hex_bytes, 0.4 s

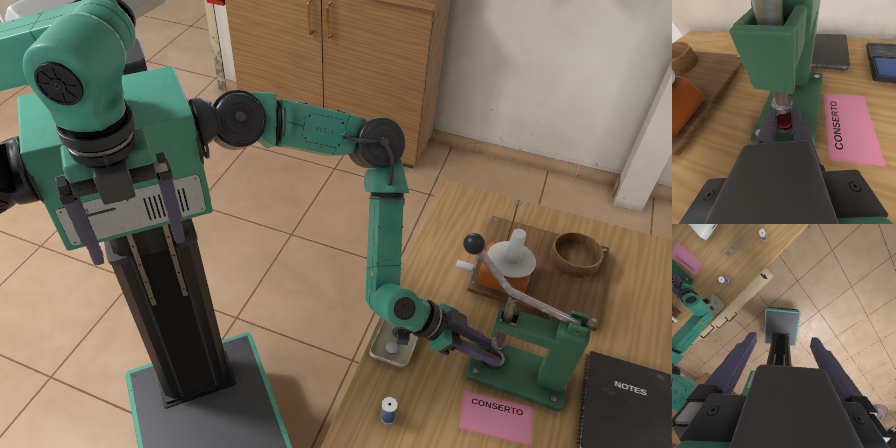R -229 503 466, 0 100 0, -93 0 -37, 80. L 294 985 623, 83 56 -7, -9 0 -100, 22. Camera 1850, 0 71 70, 100 0 0

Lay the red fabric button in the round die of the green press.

8008008008008008000007ED7FC80B8008008009A9
